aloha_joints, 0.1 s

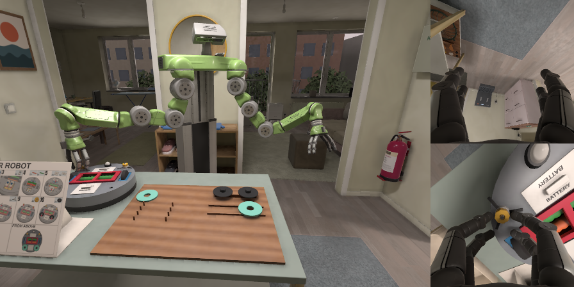R joints 99 21 67 15 133 130 13, -13 -717 96, 0 0 -100, 93 35 0, 30, tips 18 -23 147, 18 23 146, -18 22 146, -18 -22 146. L joints 37 31 -4 96 149 138 -9, 550 454 73, 41 -14 -90, 32 95 0, 126, tips 18 74 147, 18 -74 147, -18 -74 147, -18 74 147. Torso joints 644. Base. Camera 1123 -725 506, -77 55 -31, 59 81 -1
[0.646, 0.548, -0.063, 1.683, 2.603, 2.409, -0.153, 1.00, 0.018, 0.074, 0.147, 0.018, -0.074, 0.147, -0.018, -0.074, 0.147, -0.018, 0.074, 0.147, 1.729, 0.371, 1.165, 0.264, 2.314, 2.268, 0.228, 0.24, 0.018, -0.023, 0.147, 0.018, 0.023, 0.146, -0.018, 0.022, 0.146, -0.018, -0.022, 0.146, 0.644, 0.000, 0.000, 0.000]

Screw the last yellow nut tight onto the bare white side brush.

[0.646, 0.549, -0.062, 1.684, 2.599, 2.416, -0.157, 1.00, 0.018, 0.074, 0.147, 0.018, -0.074, 0.147, -0.018, -0.074, 0.147, -0.018, 0.074, 0.147, 1.718, 0.349, 1.185, 0.273, 2.293, 2.295, -0.224, 0.24, 0.018, -0.023, 0.147, 0.018, 0.023, 0.146, -0.018, 0.022, 0.146, -0.018, -0.022, 0.146, 0.643, 0.000, 0.000, 0.000]
